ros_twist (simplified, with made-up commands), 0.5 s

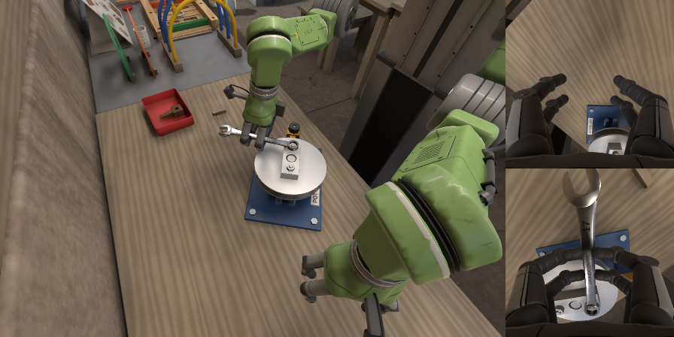R 403 -64 934, 5 -5 -100, -76 -65 0, 12, tips 18 -15 130, 18 12 129, -18 13 130, -18 -14 130. L 474 317 975, 0 0 -100, 78 -62 0, 69, tips 18 42 146, 18 -43 147, -18 -43 146, -18 43 146. Base. Camera 635 324 1416, -29 -52 -80, -87 49 0

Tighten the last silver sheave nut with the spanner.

right_twist: {linear: {x: -0.056, y: -0.032, z: 0.001}, angular: {x: 0.00, y: -0.01, z: -0.68}}
right_gripper: {position: 0.000}
right_thumb: {thumb_x: 0.000, thumb_y: 0.000, thumb_z: 0.000}
right_index: {index_x: 0.000, index_y: 0.000, index_z: 0.000}
right_middle: {middle_x: 0.000, middle_y: 0.000, middle_z: 0.000}
right_ring: {ring_x: 0.000, ring_y: 0.000, ring_z: 0.000}
left_twist: {linear: {x: 0.000, y: 0.000, z: 0.000}, angular: {x: 0.00, y: 0.00, z: 0.00}}
left_gripper: {position: 0.070}
left_thumb: {thumb_x: 0.000, thumb_y: 0.000, thumb_z: 0.000}
left_index: {index_x: 0.000, index_y: 0.000, index_z: 0.000}
left_middle: {middle_x: 0.000, middle_y: 0.000, middle_z: 0.000}
left_ring: {ring_x: 0.000, ring_y: 0.000, ring_z: 0.000}
cmd_vel: {linear: {x: 0.000, y: 0.000}, angular: {z: 0.000}}
